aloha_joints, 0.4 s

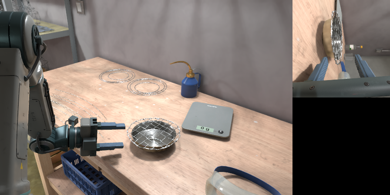R joints -47 36 7 126 90 -86 71, 480 188 67, 80 -58 -14, 12 -7 99, 60. Torso joints 462. Camera 62 -287 527, 67 58 -46, 65 -76 -1
[-0.820, 0.627, 0.116, 2.199, 1.563, -1.496, 1.238, 0.55, 0.462]

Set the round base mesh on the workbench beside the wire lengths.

[-0.791, 0.710, 0.075, 2.101, 1.594, -1.525, 1.226, 0.55, 0.462]
